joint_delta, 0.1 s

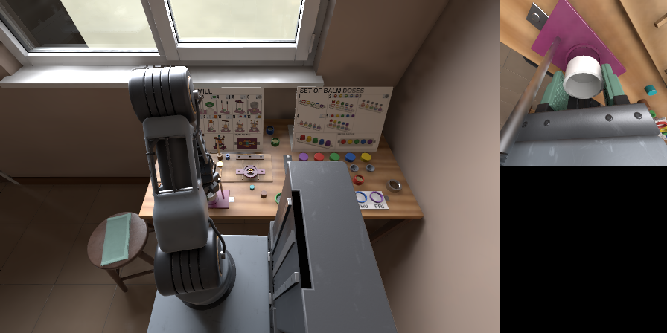R joints 80 40 131 -1 9 -46, 112 -314 796, 0 0 -100, -55 -83 0, 51. Torso joints 529. Base. Head -89 54. Camera -58 93 1547, 1 -58 -81, -100 -2 0

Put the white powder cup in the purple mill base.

R500522493497483503490 B500500500
